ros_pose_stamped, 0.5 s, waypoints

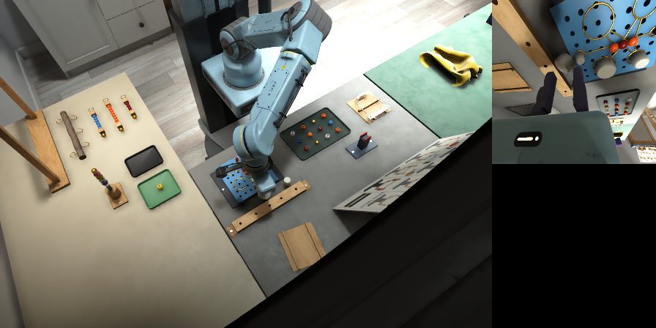R 555 -248 69, 1 -1 -100, -99 14 -1, 28. Camera 955 -460 900, -48 22 -85, 52 85 -7
pose: {position: {x: 0.5555, y: -0.2476, z: 0.0695}, orientation: {x: -0.657, y: 0.754, z: -0.006, w: 0.000}}
gripper: {position: 0.0278}

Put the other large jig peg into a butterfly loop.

pose: {position: {x: 0.5657, y: -0.2537, z: 0.0703}, orientation: {x: -0.870, y: 0.493, z: -0.006, w: -0.001}}
gripper: {position: 0.0368}
